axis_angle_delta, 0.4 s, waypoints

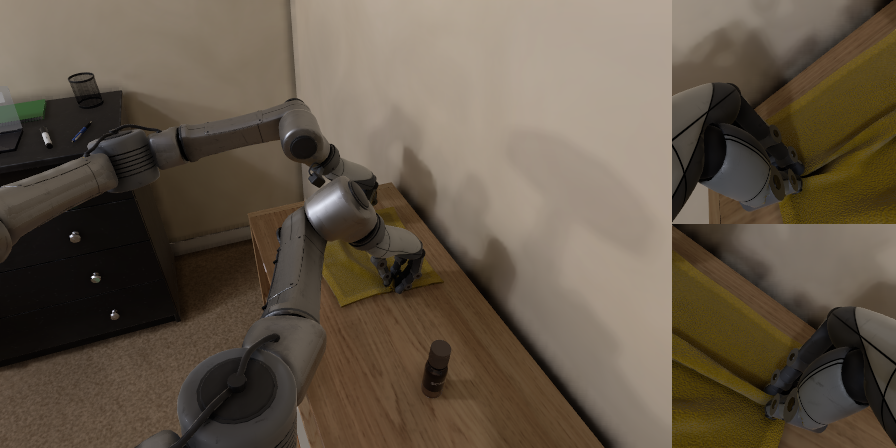R 739 237 19, 0 0 -100, 100 -3 0, 0, tips 17 40 135, 25 55 136, 9 57 136, -11 51 132. L 746 431 19, 1 -1 -100, -100 4 -1, 0, tips 17 -42 134, 25 -53 135, 8 -57 136, -11 -52 132. Camera 453 -273 627, 25 73 -64, 94 -33 -1

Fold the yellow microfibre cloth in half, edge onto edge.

right position: 0.3 -0.1 1.7; rotation: 0.06 -0.99 -0.12 4.0; thumb: 0.6 4.1 -2.1; index: -0.6 -2.1 -1.1; middle: -0.3 -1.3 -0.7; ring: 0.0 0.0 0.0
left position: 0.2 -0.1 1.4; rotation: 0.04 -0.99 0.15 3.7; thumb: 0.4 -3.6 -1.9; index: -0.6 2.1 -1.0; middle: -0.3 1.4 -0.7; ring: 0.0 0.0 0.0
